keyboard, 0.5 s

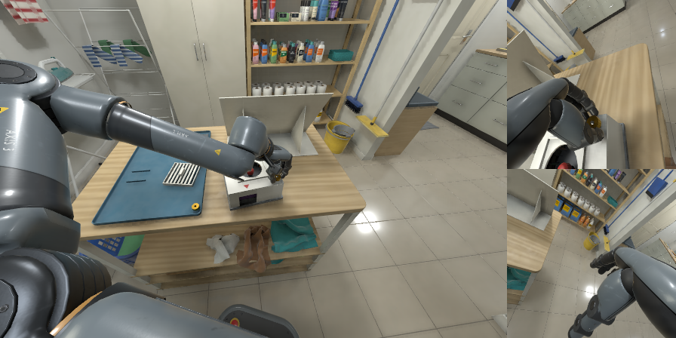R 488 140 133, 0 100 1, 25 -1 97, 96, tips 17 -13 122, 29 106 123, 6 107 125, -18 107 121. L 77 405 369, 0 100 0, -75 0 -66, 20, tips 18 -27 124, 25 -64 124, 6 -63 123, -14 -43 56. Base. Head 15 45. Camera 511, 0 71 70, 100 0 0

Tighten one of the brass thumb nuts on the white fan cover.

L> z14 thumb -1 7 -1 index 0 -5 0 middle 0 -6 1 ring 0 1 6
